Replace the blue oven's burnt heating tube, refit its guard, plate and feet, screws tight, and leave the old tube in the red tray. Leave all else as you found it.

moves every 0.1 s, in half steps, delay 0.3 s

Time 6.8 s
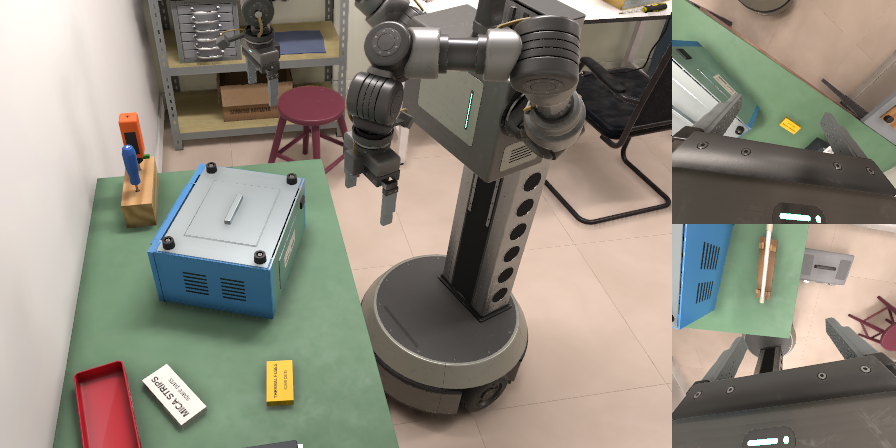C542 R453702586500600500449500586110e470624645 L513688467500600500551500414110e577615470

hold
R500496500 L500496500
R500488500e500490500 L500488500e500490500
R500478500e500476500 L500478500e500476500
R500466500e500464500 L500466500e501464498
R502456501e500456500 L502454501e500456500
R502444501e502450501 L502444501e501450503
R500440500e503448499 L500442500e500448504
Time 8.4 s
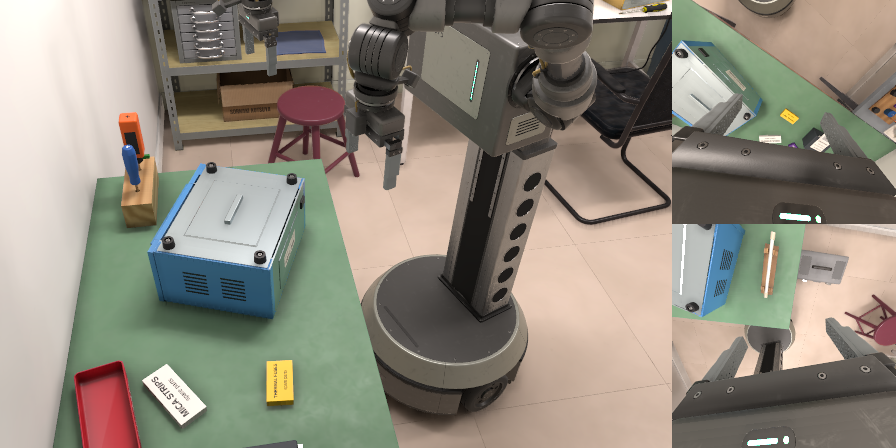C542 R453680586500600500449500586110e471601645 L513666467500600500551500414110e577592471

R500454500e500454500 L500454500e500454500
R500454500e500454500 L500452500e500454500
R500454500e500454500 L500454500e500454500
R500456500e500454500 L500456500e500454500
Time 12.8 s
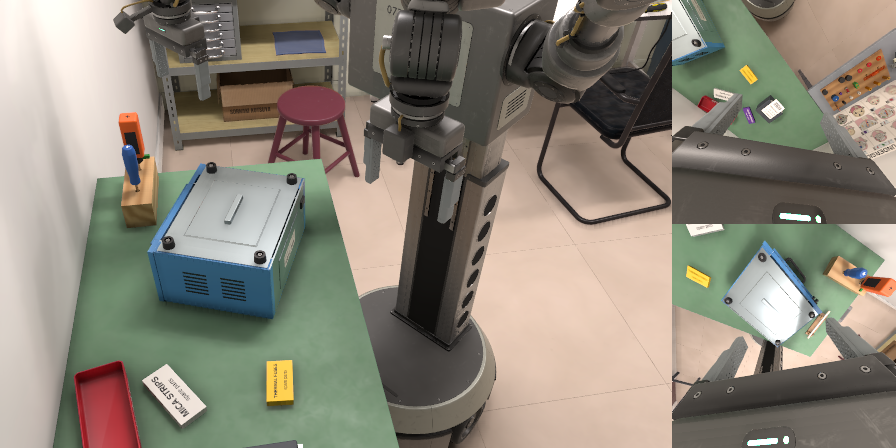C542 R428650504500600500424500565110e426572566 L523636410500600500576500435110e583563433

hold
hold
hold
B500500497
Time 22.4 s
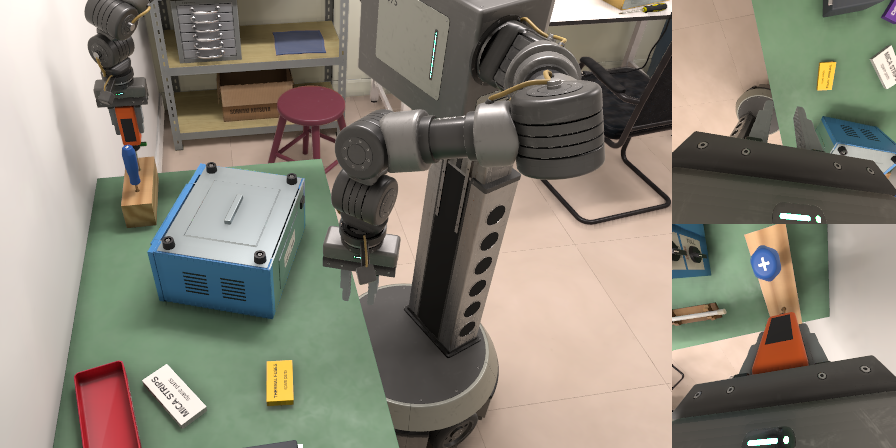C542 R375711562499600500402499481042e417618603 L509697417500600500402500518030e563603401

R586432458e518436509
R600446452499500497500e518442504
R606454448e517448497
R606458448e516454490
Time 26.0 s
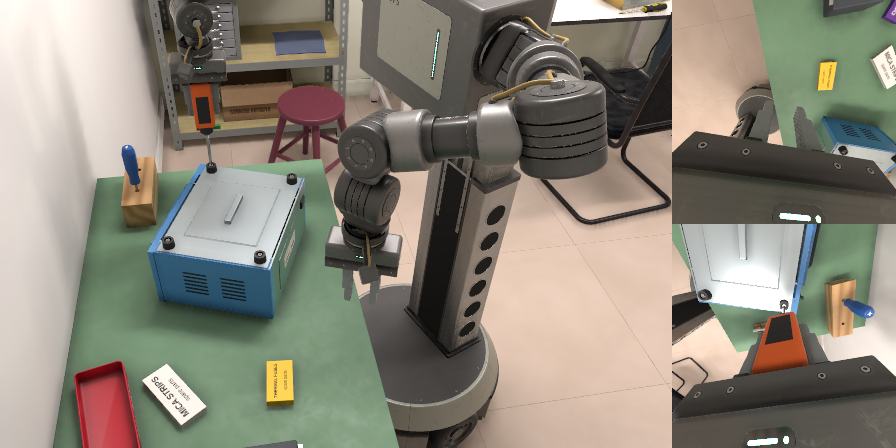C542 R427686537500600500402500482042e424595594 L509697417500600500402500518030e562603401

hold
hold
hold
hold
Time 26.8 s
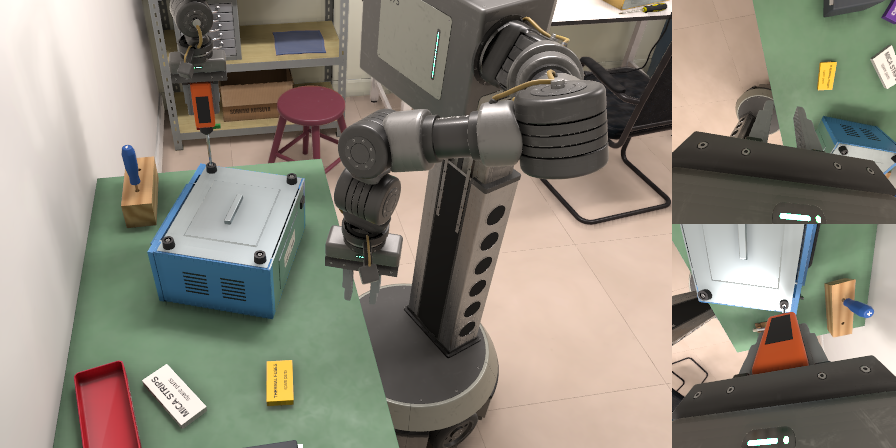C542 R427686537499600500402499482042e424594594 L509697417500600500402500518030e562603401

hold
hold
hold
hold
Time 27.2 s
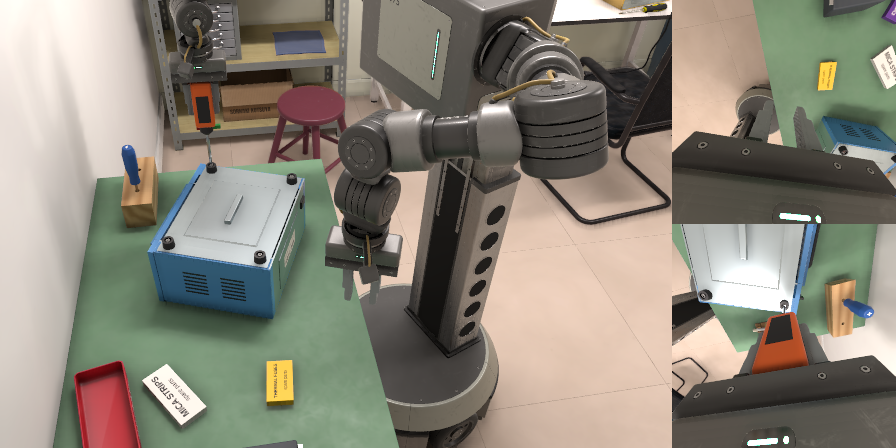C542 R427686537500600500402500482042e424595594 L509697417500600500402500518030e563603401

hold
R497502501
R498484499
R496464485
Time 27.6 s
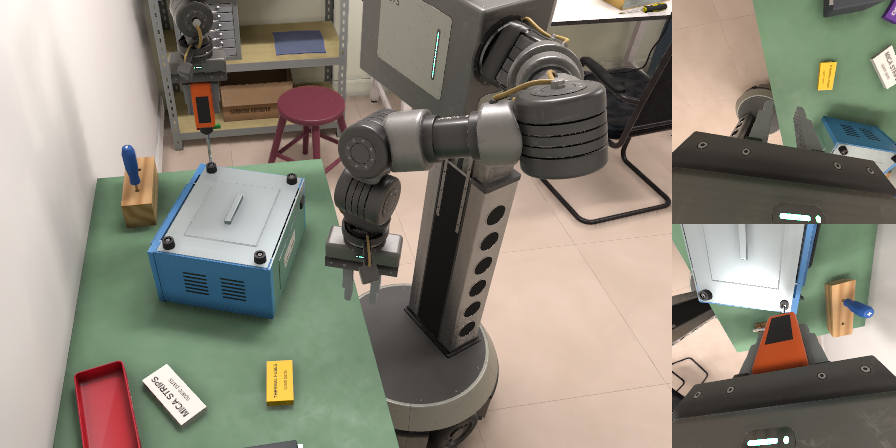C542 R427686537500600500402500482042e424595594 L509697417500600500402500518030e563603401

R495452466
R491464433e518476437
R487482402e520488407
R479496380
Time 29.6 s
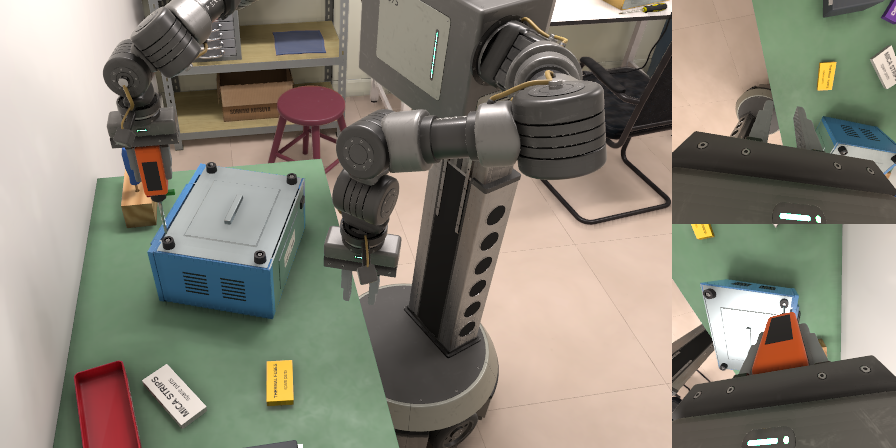C542 R415682474500600500402500482042e455608527 L509697417500600500402500519030e563603401

R501508503
R501518503
R501524503
R500522500
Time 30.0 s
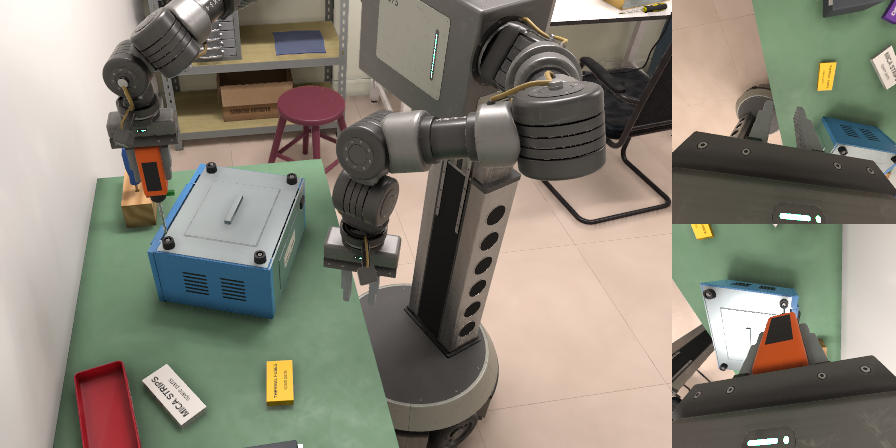C542 R415682473500600500402500482042e455608527 L509697417500600500402500518030e563603401

R500520500
R500516500
R500512500
hold
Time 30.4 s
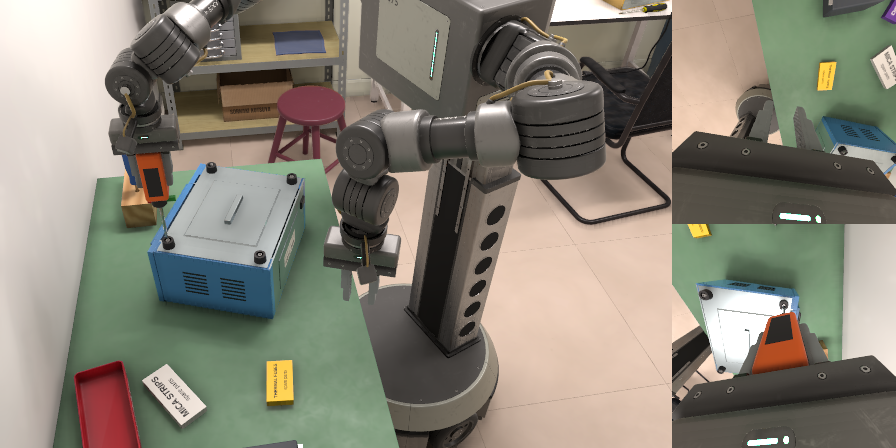C542 R415686474500600500402500482042e454611527 L509697417500600500402500518030e563603401

hold
hold
hold
hold
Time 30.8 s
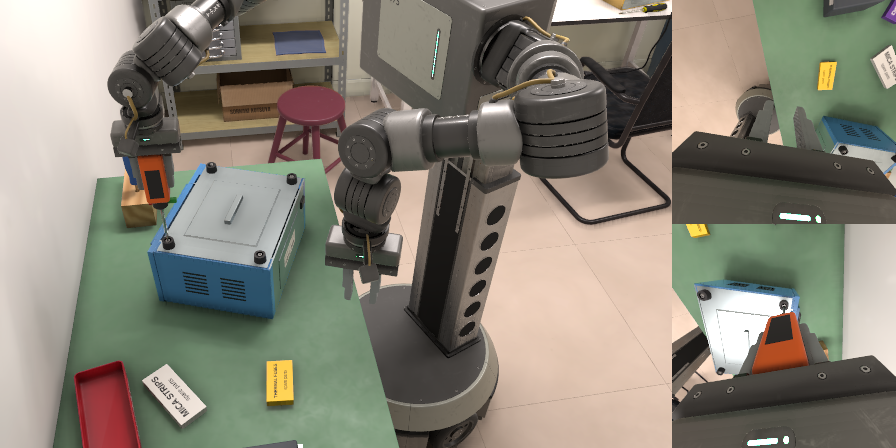C542 R416686474500600499402499482042e454611527 L509696417500600500402500518030e563603401

hold
hold
hold
hold
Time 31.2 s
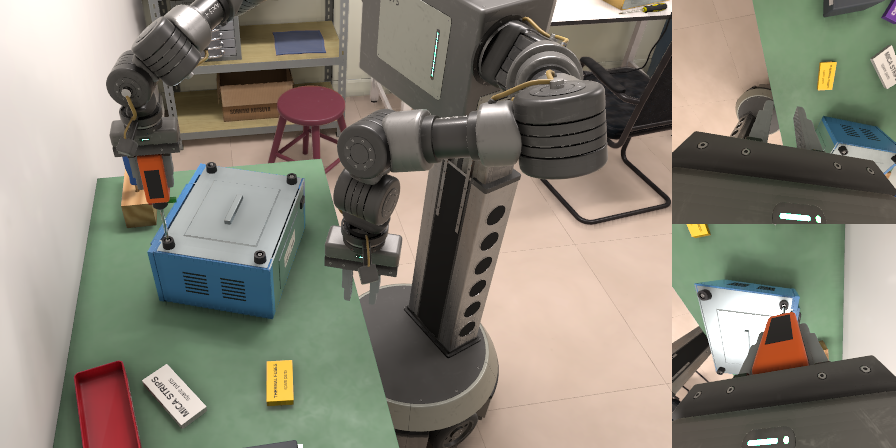C542 R416686474500600500402500482042e454611527 L509697417500600500402500518030e563603401

hold
hold
hold
hold
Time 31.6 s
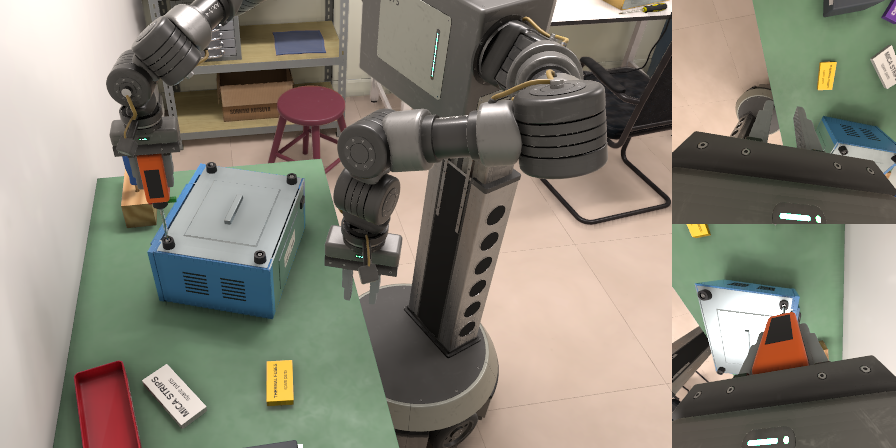C542 R416686474500600500402500482042e454611527 L509697417500600500402500518030e563603401

hold
hold
hold
hold
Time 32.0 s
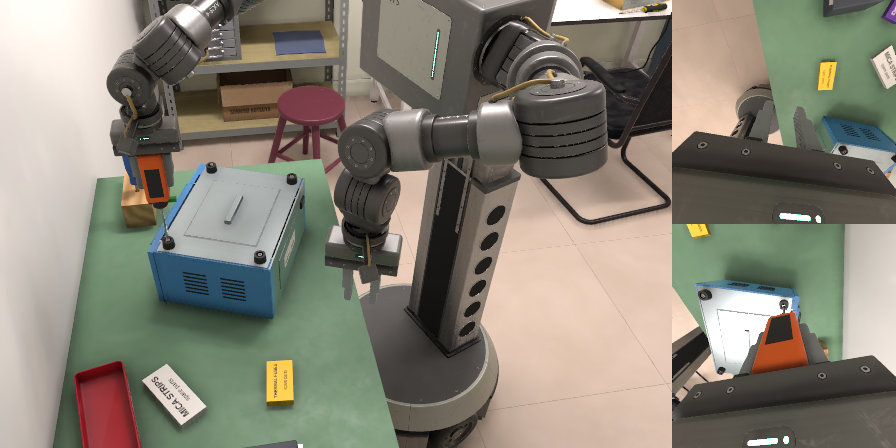C542 R416686474500600499402500482042e454611527 L509696417500600500402500518030e563603401

hold
hold
hold
hold
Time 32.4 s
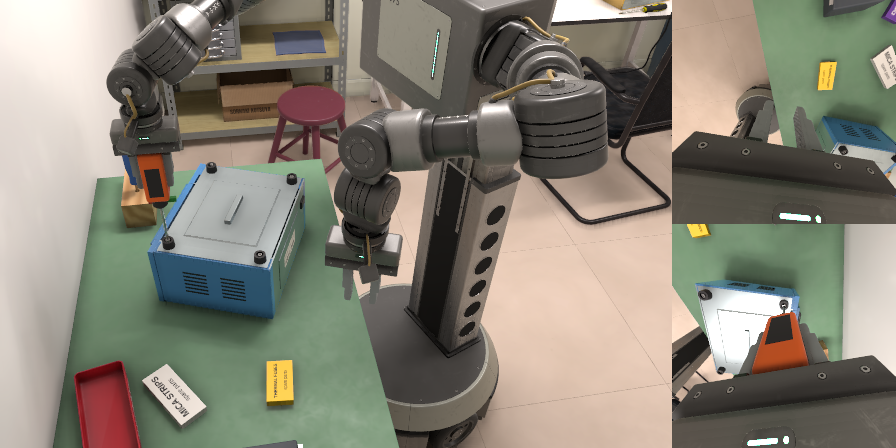C542 R416686474500600499402500482042e454611527 L509696417500600500402500518030e563603401

hold
hold
hold
R498502499
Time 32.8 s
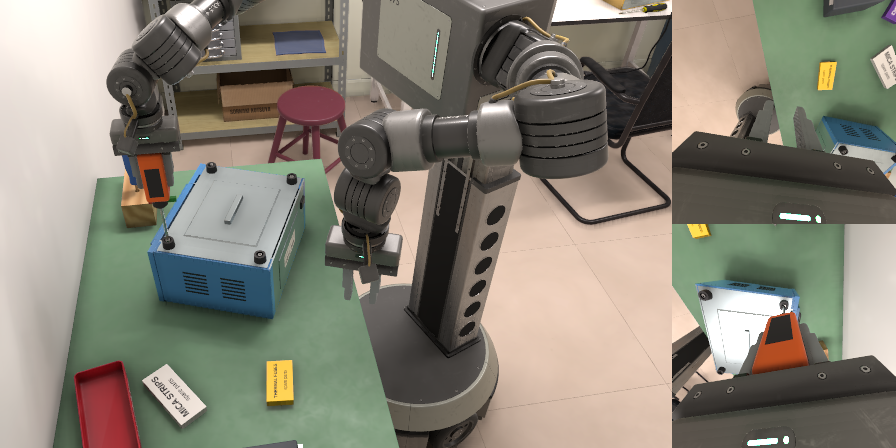C542 R416686474500600499402500482042e454611527 L509696417500600500402500518030e563603401

R501486498
R508466497
R524450496
R560460492
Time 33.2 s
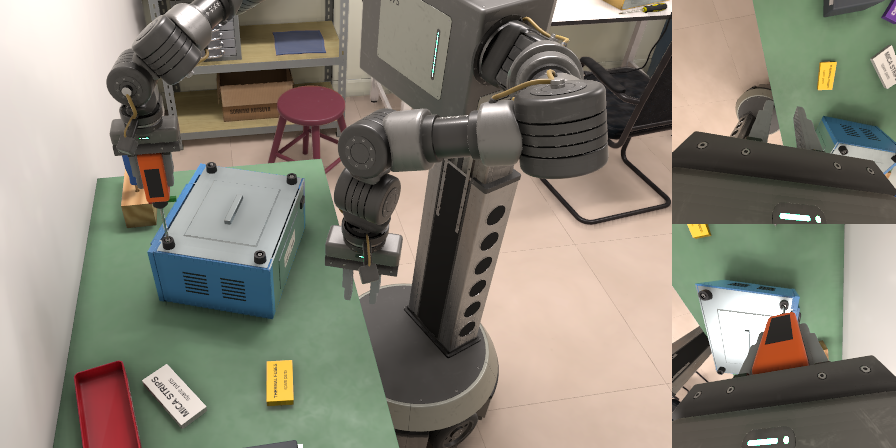C542 R416686474500600500402500482042e454610527 L509697417500600500402500518030e563603401

R591480487
R609498483
R611500479e504470509
R611502479e515472501
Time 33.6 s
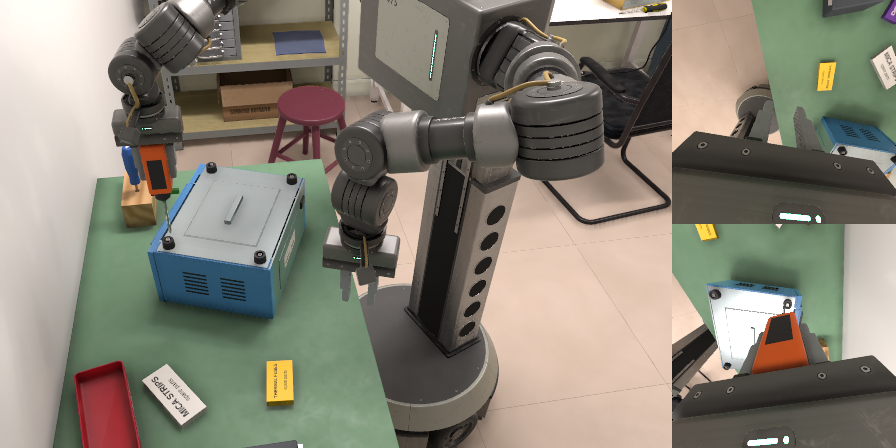C542 R422679472500600500402500482042e455603529 L509697417500600500402500518030e563603401

R610502481e521478493
R607502482e525486486
R597502484e524494483
R572506489500498500500
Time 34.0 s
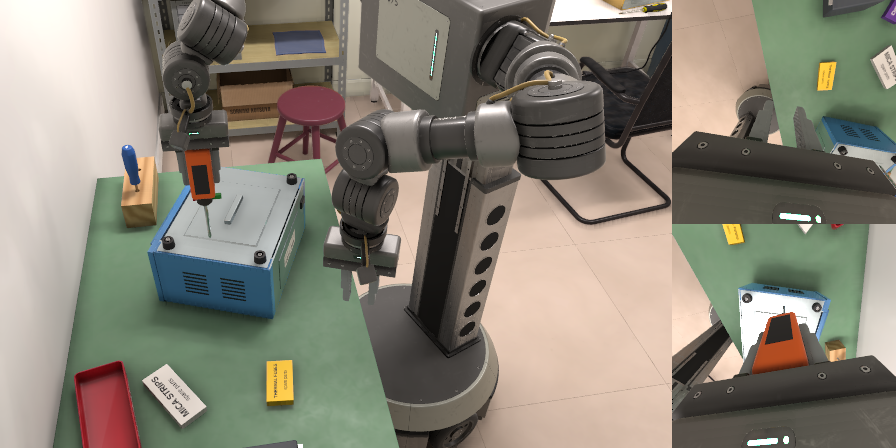C542 R443680468500600500402500482042e457598530 L509697417500600500402500518030e563603401

R548510493
R521508497
hold
hold
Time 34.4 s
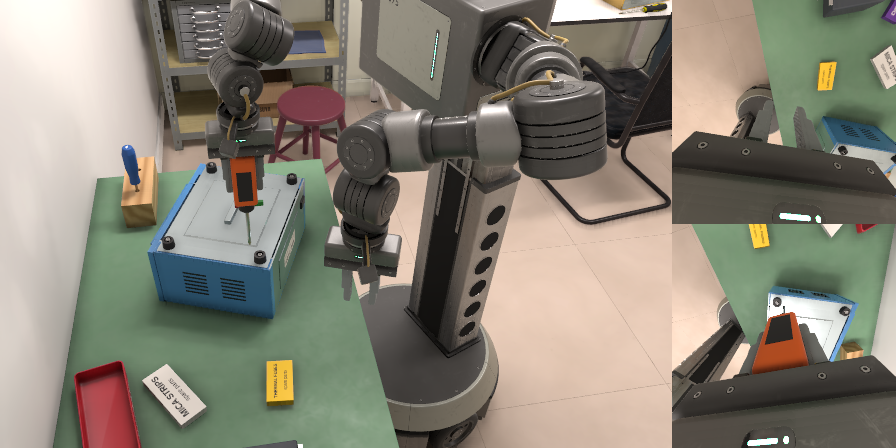C542 R460681466499600500402499482042e460598527 L509697417500600500402500518030e563603401

hold
hold
R502510501
R502520501
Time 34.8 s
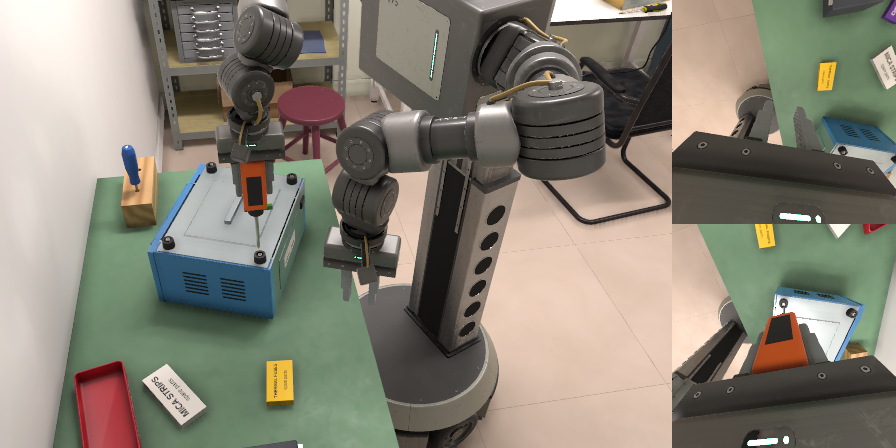C542 R462682465500600500402500481042e461598527 L509697417500600500402500518030e563603401

R501524503
R499520502
R499518502
R502518501
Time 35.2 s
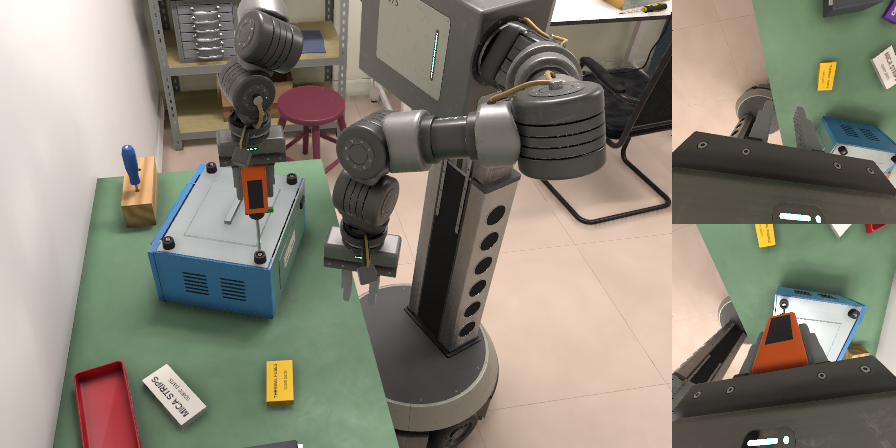C542 R462685465500600500402500481042e460600526 L509697417500600500402500518030e563603401

hold
R500514500
hold
hold
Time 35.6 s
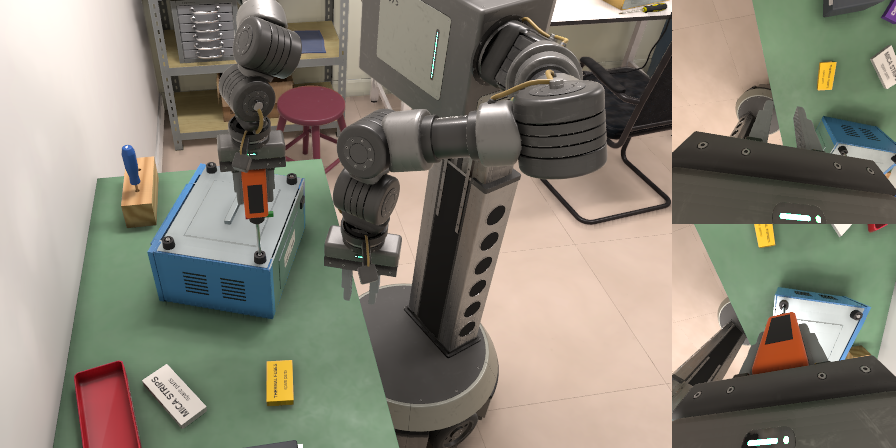C542 R462686466499600499402499482042e459602526 L509696418500600500402500518030e563603401

hold
hold
hold
hold
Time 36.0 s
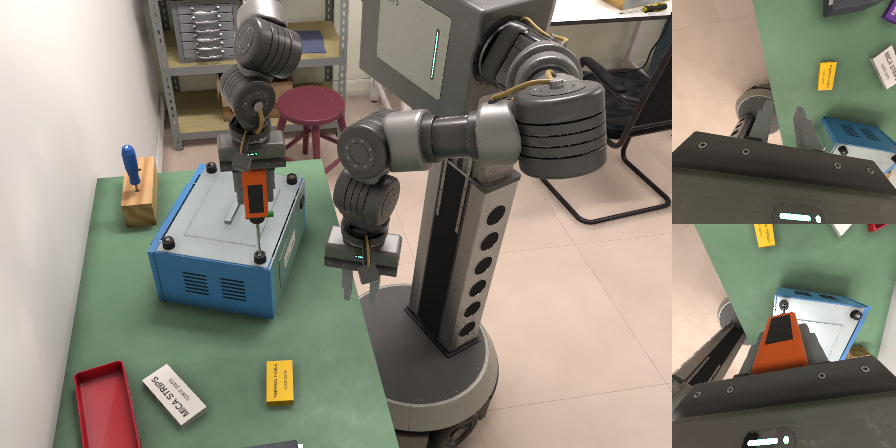C542 R462686465500600500402500482042e459602526 L509697417500600500402500518030e563603401

hold
hold
hold
hold
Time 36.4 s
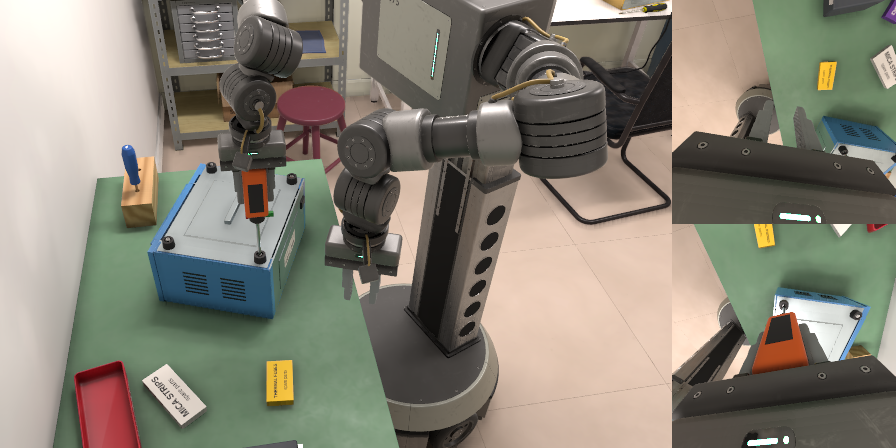C542 R462686465500600499402499482042e459602526 L509697417500600500402500518030e563603401

hold
hold
hold
hold
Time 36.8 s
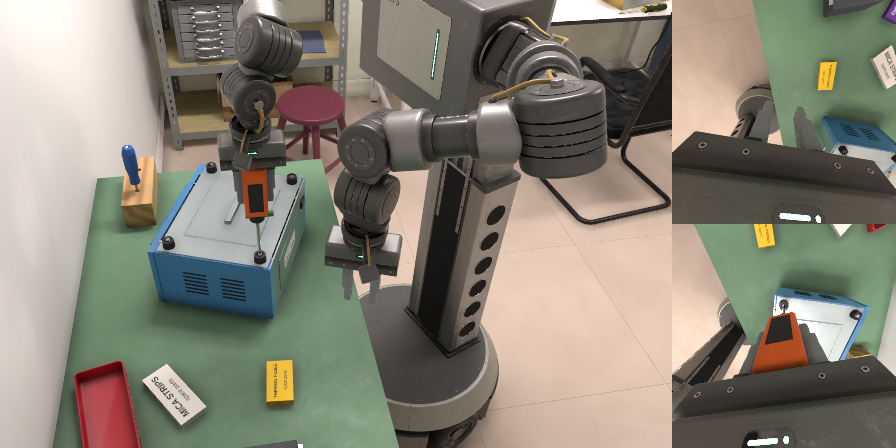C542 R462686465499600499402499482042e459601526 L509696418500600500402500518030e563603401

hold
hold
hold
hold
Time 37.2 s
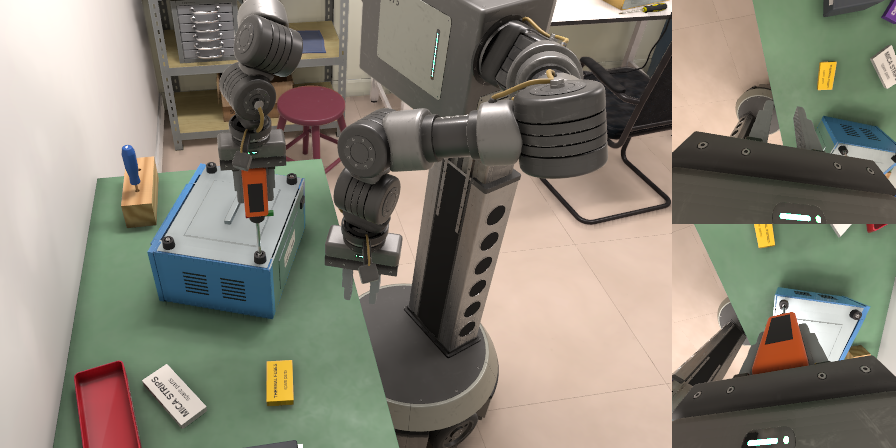C542 R462686465499600499402499482042e459601526 L509696418500600500402500518030e563603401

hold
hold
hold
hold
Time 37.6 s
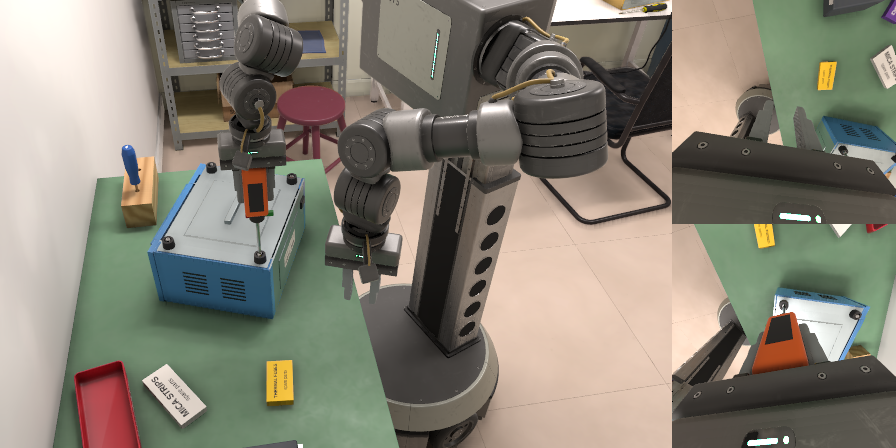C542 R462686465499600499402499482042e459601526 L509696417500600500402500518030e563603401

hold
hold
hold
R498502499
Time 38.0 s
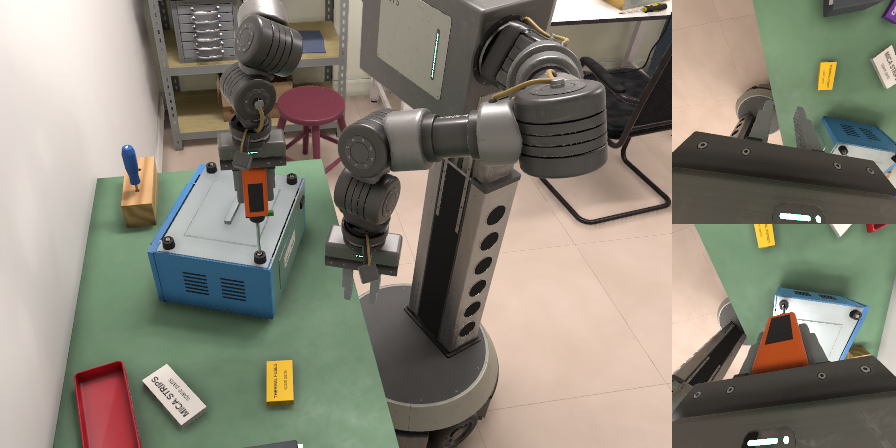C542 R462686465500600499402499482042e459601526 L509696418500600500402500518030e563603401

R499484502
R502466514
R507450535e486450533
R513462572500498500500e462444557
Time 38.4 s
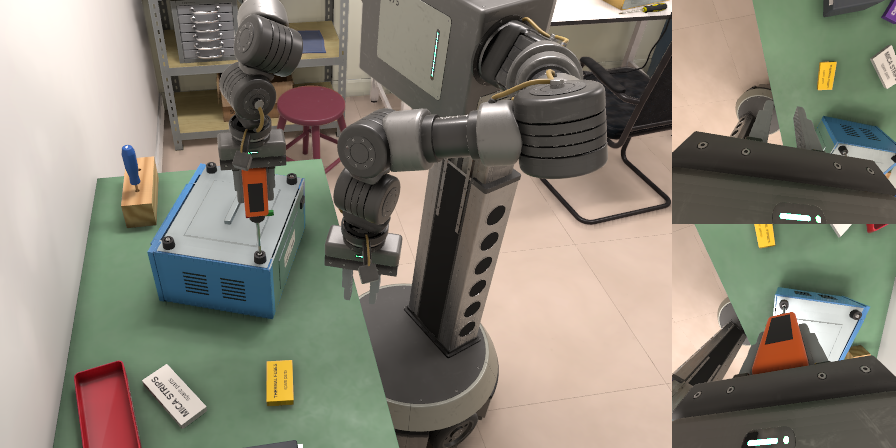C542 R462685465500600500402500481042e459601526 L509697417500600500402500518030e563603401

R521482602e443454574
R522498618501496498500e431472584
R520502622501496498500e435484581
R521502620501496498500e443488579
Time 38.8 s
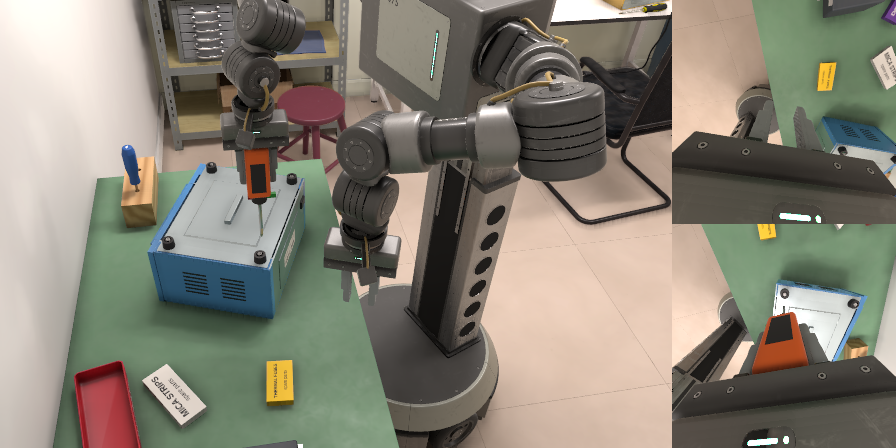C542 R465679476499600500402499481042e453592536 L509697417500600500402500518030e563603401

R523502619501496498500e452490574
R525500620
R525500620503496499500
R521500615
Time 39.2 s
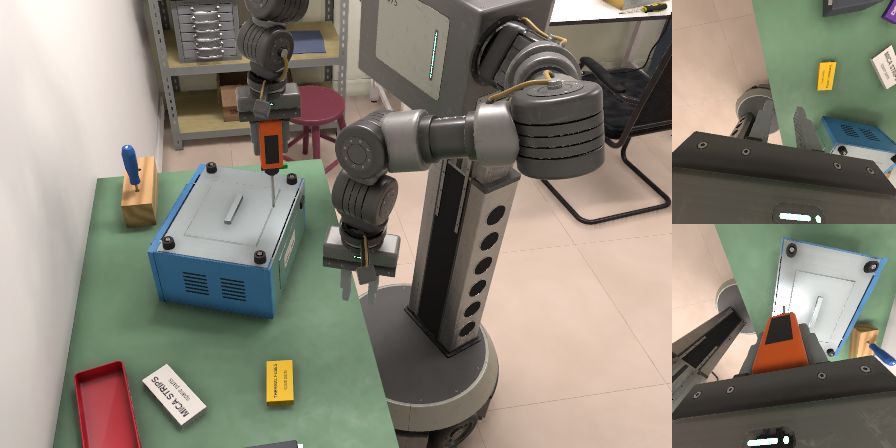C542 R468680499500600499402500478042e441589551 L509697417500600500402500519030e563603401

R518502607502496501500
R513506580
R511510555501498498500
R507508526
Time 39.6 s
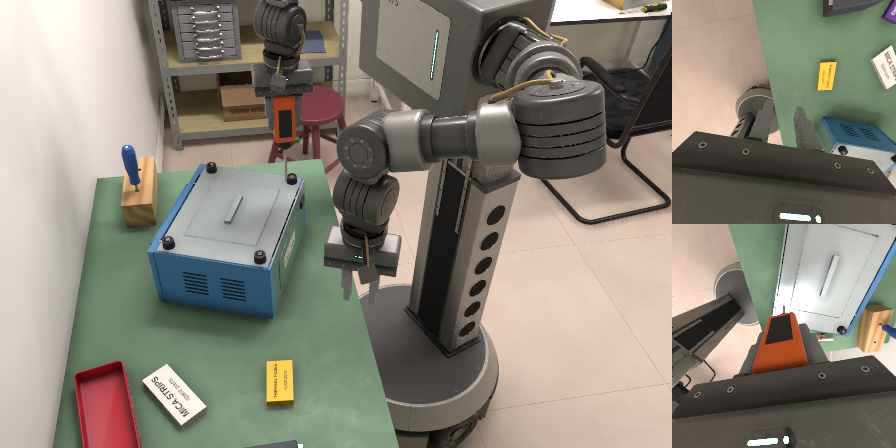C542 R472680521500600500403500476042e435588564 L509697417500600500402500518030e563603401

hold
hold
hold
hold
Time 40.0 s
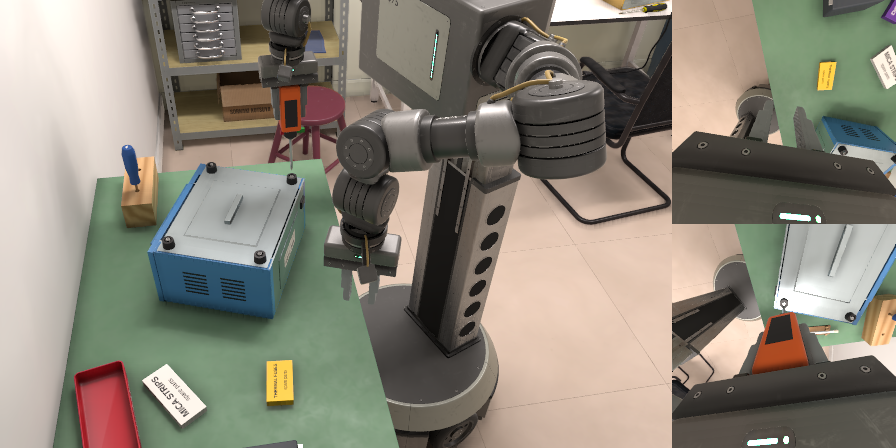C542 R474682528500600500403500475042e433589568 L509697417500600500402500518030e563603401

R502510501
R501520503
R501524503
R500520500e501510489
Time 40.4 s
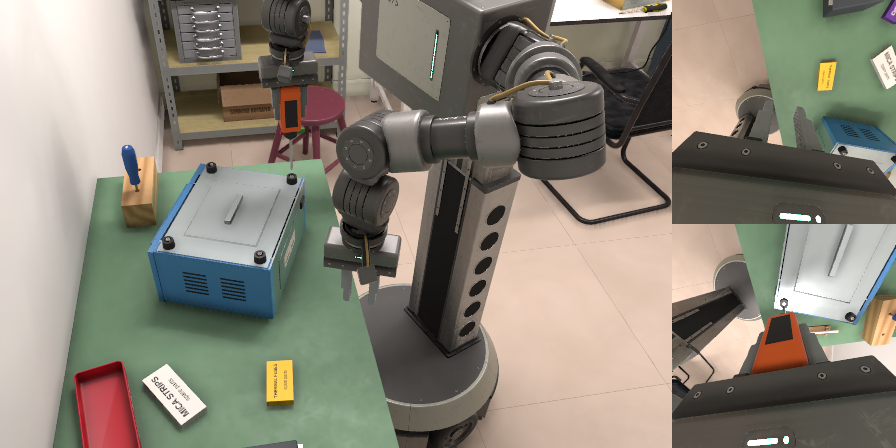C542 R474682528500600500403500475042e433589568 L509697417500600500402500518030e563603401

R500518500
R500516500
R501514503
hold
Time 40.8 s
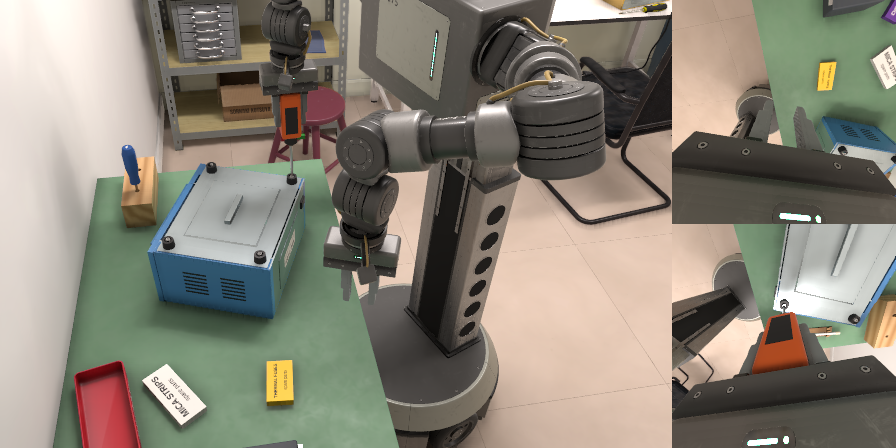C542 R474686528500600500403500475042e432592566 L509697417500600500402500518030e563603401

hold
hold
hold
hold
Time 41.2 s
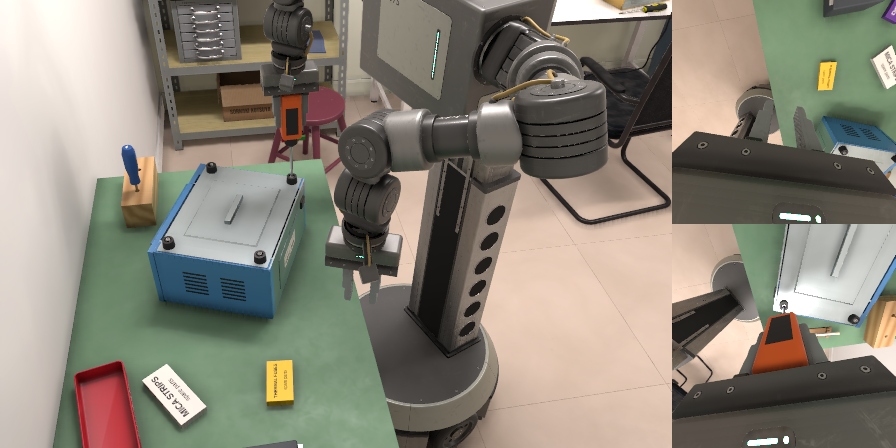C542 R474686528499600500403499475042e432592566 L509697417500600500402500518030e563603401

hold
hold
hold
hold
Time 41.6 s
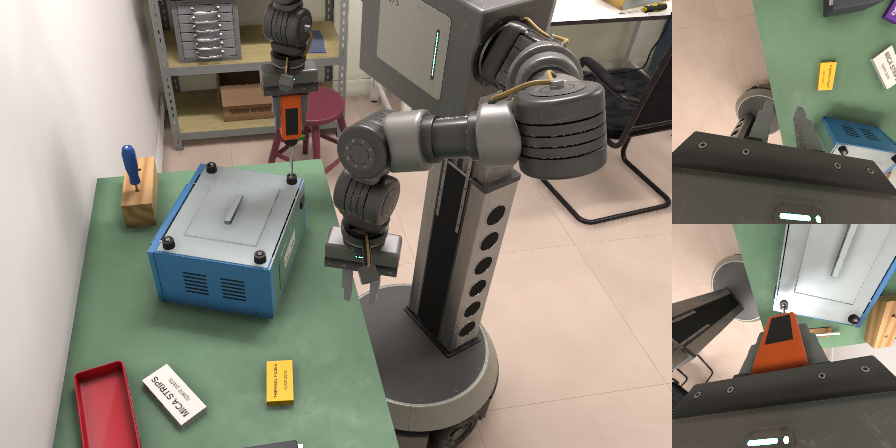C542 R474686528500600500403500475042e432592566 L509697417500600500402500518030e563603401

hold
hold
hold
hold
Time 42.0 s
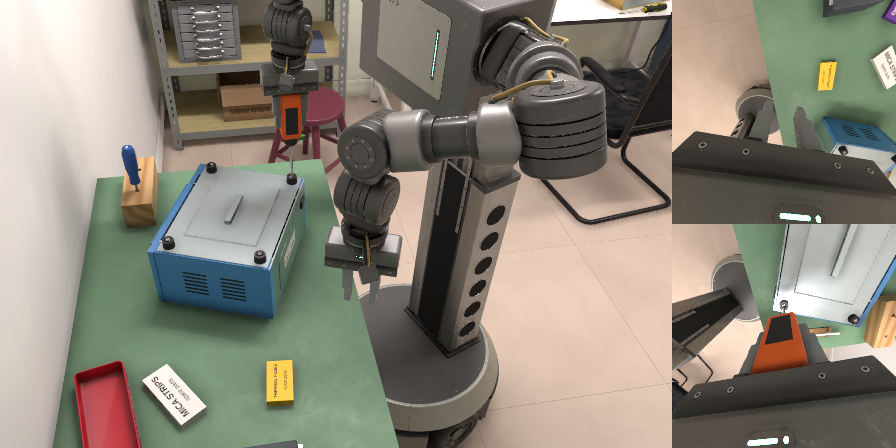C542 R474686528500600500403500475042e432592566 L509697417500600500402500518030e563603401

hold
hold
hold
hold
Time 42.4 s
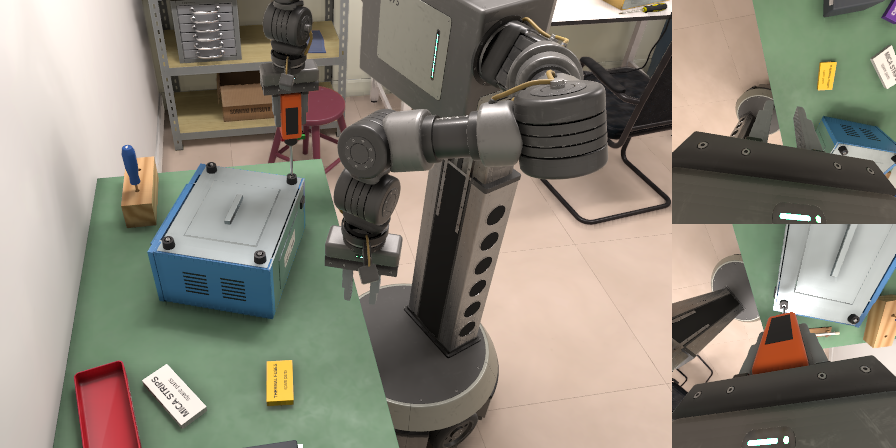C542 R474686528500600500403499475042e432592566 L509697417500600500402500518030e563603401

hold
hold
hold
R499518502
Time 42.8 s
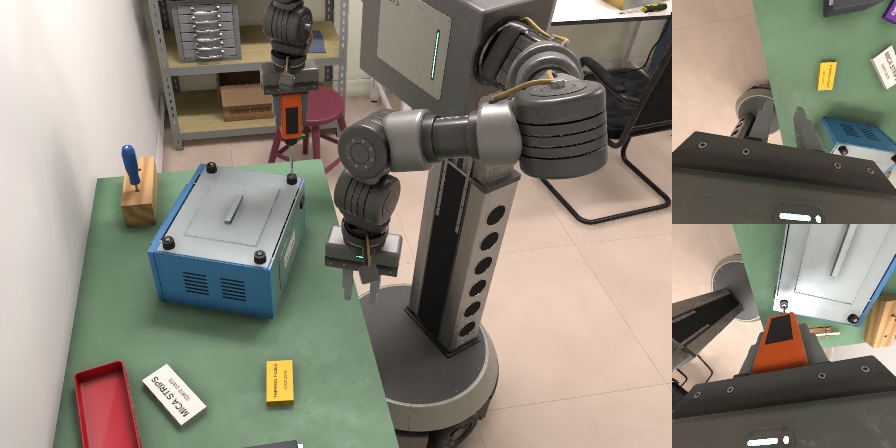C542 R474686528499600500403499475042e432591566 L509697417500600500402500518030e563603401

R499516502
hold
hold
hold
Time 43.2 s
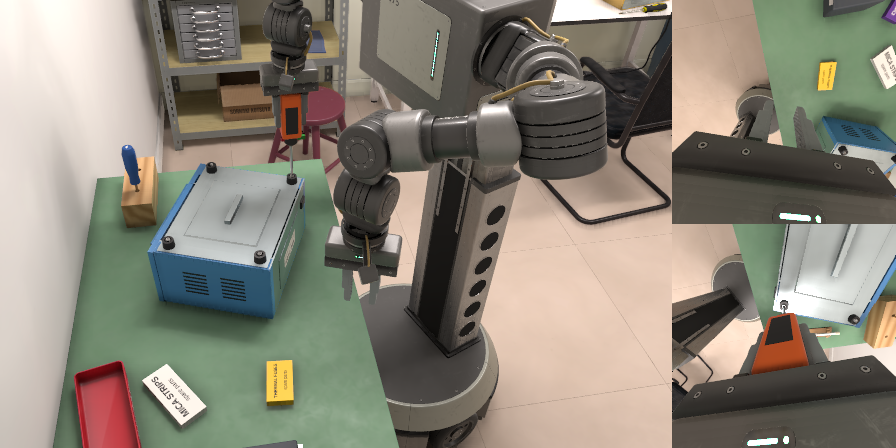C542 R474686528500600500403500475042e432592566 L509697417500600500402500518030e563603401

hold
hold
hold
hold
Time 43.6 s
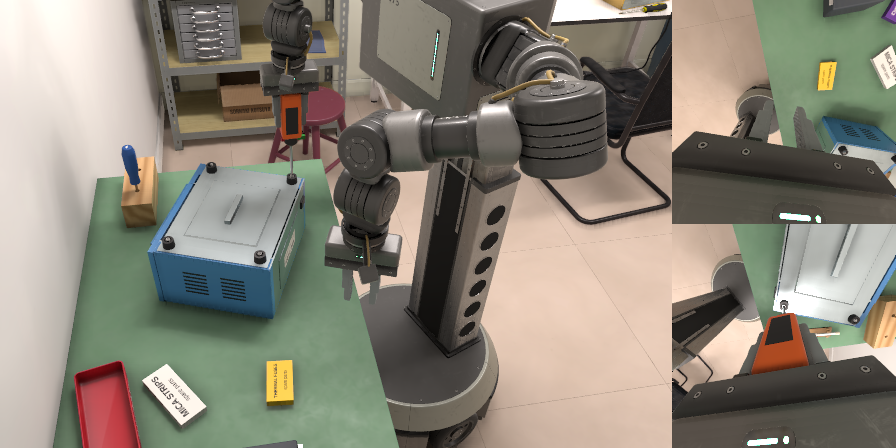C542 R474686528500600500403500475042e432592566 L509697417500600500402500518030e563603401

hold
hold
hold
R499498502 L485502517
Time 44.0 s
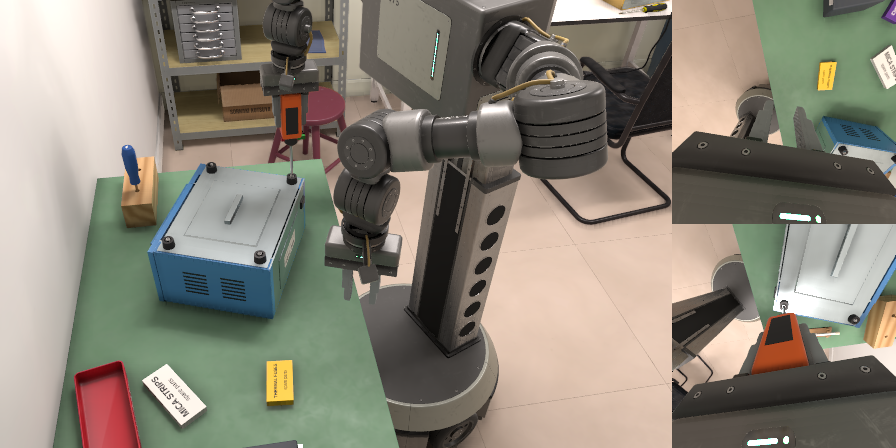C542 R474686528500600500403500475042e432592566 L509697417500600500402500518030e563603401

R496480503 L470504537
R479462507 L449506562
R455454518 L437506582
R425466530 L428506598e400490539
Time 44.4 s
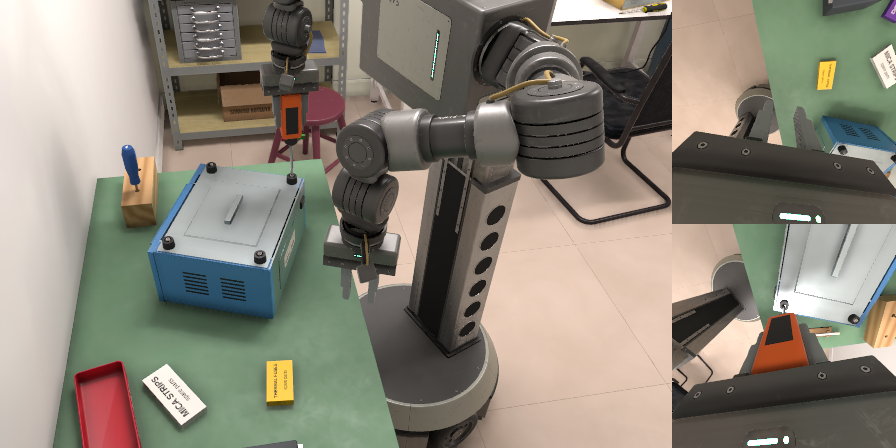C542 R474685528500600500403500475042e432591567 L507697420500600500402500518030e559603402

R401484538499502502500 L424506603
R386496541e475510595 L422506602
R381500541e488496590 L420508601
R385498539500502500500e495494582 L424510598
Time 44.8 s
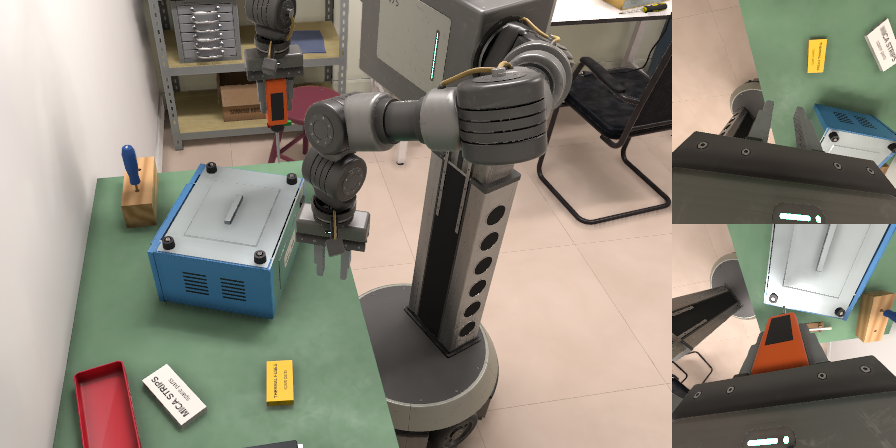C542 R461679533500600500403500475042e429589581 L494698437500600500402500518030e541602409

R386496539499504502500e496502572 L425508601
R386496539e493512564 L425508601
R384498540e494516553 L422506602
R384504540500502500500e495518542 L423508600
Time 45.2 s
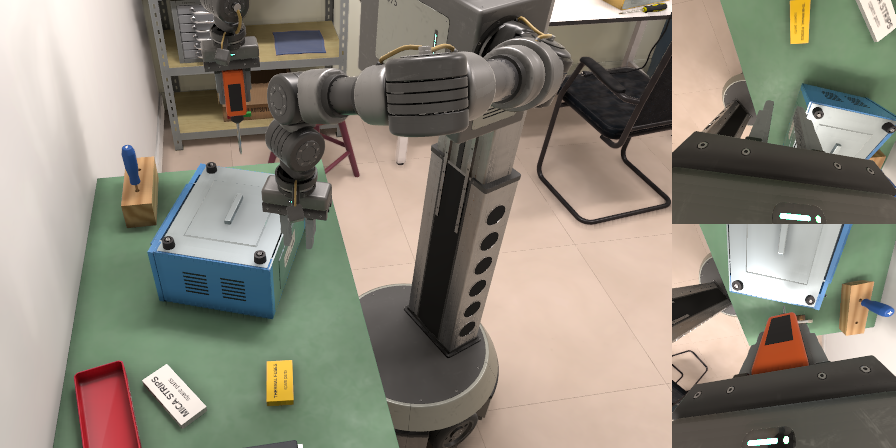C542 R439679540501600500403501477042e426589597 L479700456501600500402501518030e522603422

R384508540e494518530 L423508600
R387516538501502503500e492520521 L426508599
R390522537501502503500e490524511 L426508599501498503500
R390530537501502503500e488528501 L427506598
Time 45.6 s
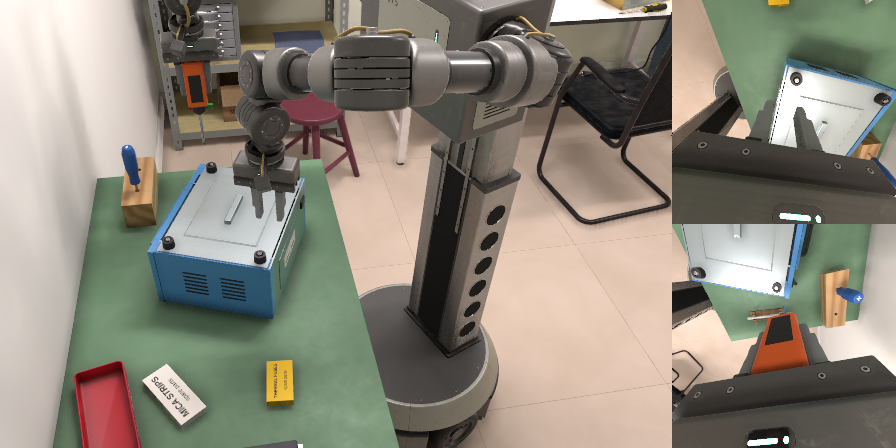C542 R416680548501600500402501478042e425593606 L464701475501600500402501518030e506605439

R389536539 L430508590
R390540537499502502500 L444506572
R394544534499504502500 L461504552
R409554526 L480500526
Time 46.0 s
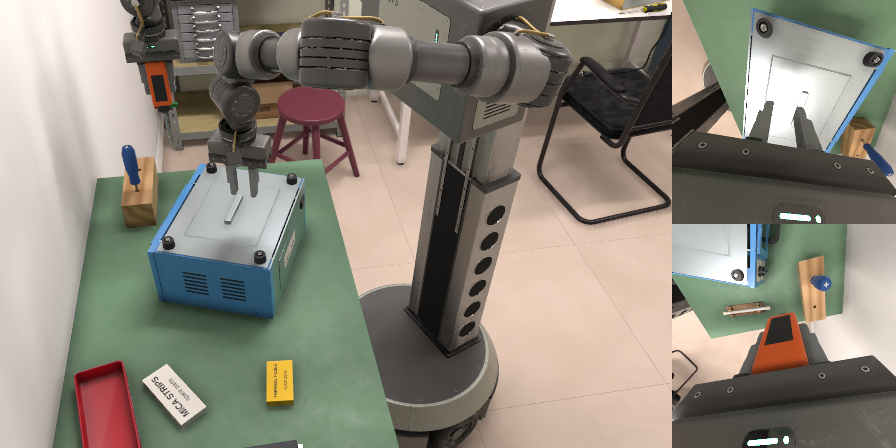C542 R395685555501600500402501479042e423598607 L450702494500600500402500518030e495609459

R432564520
R462564508
R484552501
R497530496 L502500501
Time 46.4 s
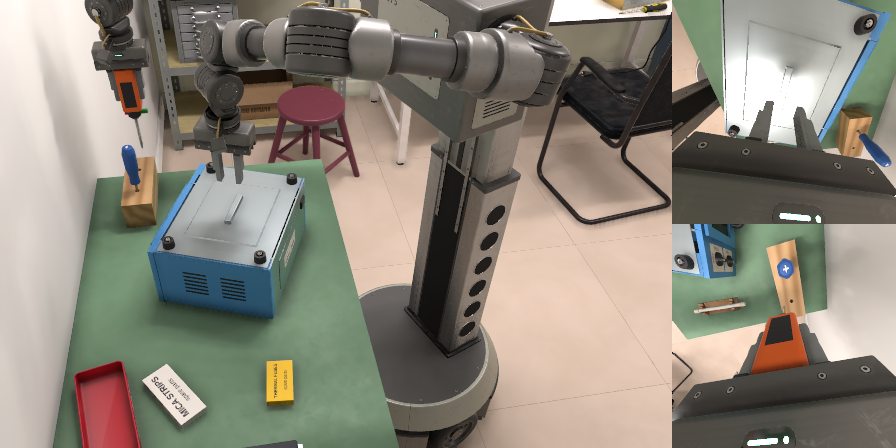C542 R377696562501600500402501481042e420607603 L444703501500600500402500518030e491611467

hold
hold
hold
hold
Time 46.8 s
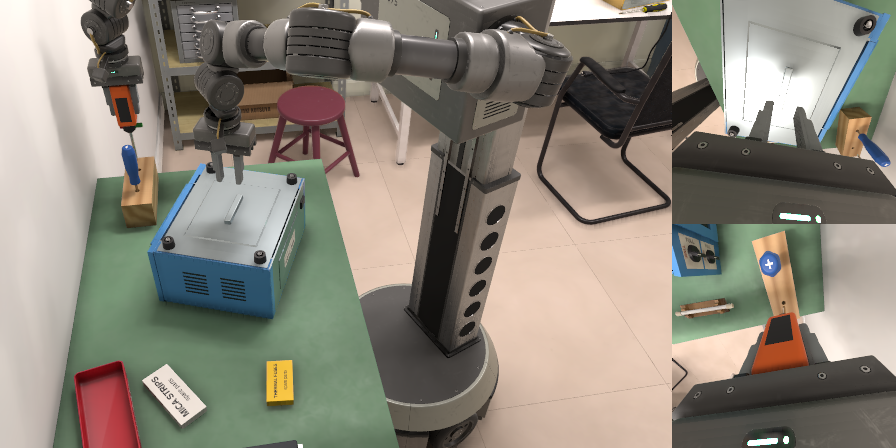C542 R375704562500600500402500481042e418612602 L444703501500600500402500518030e491611467

hold
hold
R503496499
hold
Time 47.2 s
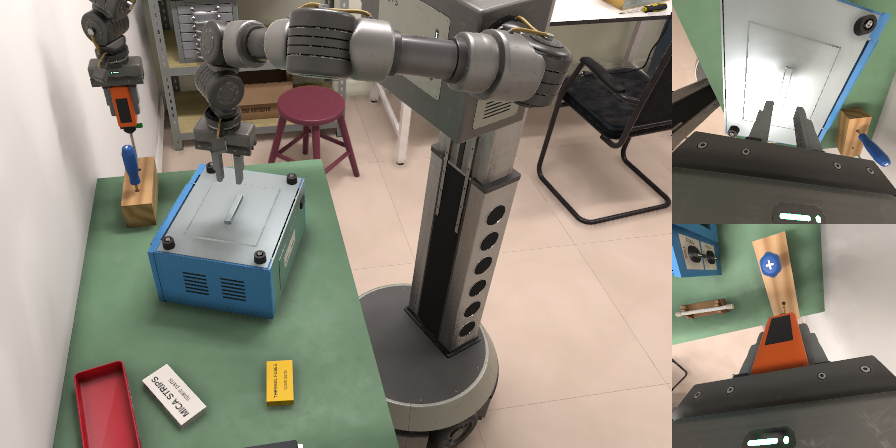C542 R375704562500600500402500481042e418612602 L444703501500600500402500518030e491611467

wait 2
R501510498 L501516498
R501524498e495526497 L500534500
R501530498e494534499 L502556501
R500526500e494534499 L500566500
R500522500 L500568500
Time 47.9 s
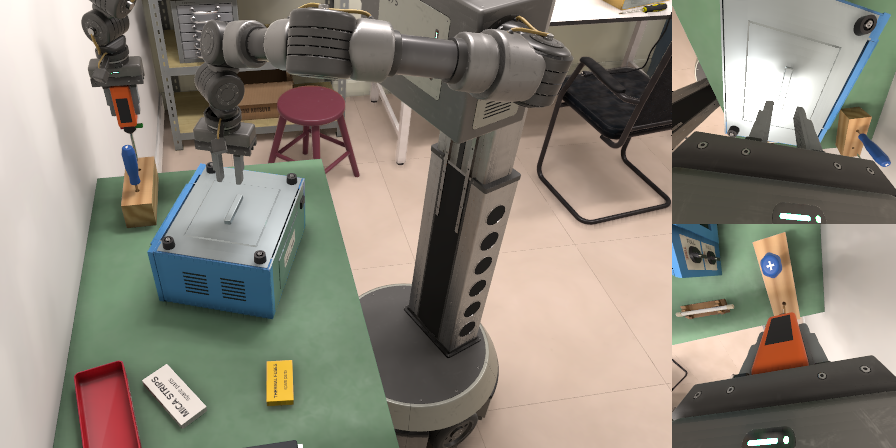C542 R375705562500600500402500481042e418614601 L444705501500600500402500518030e491613467

R502520501 L502558501
R503518499 L504548502
R503520499 L502538501
R501522498 L500522500
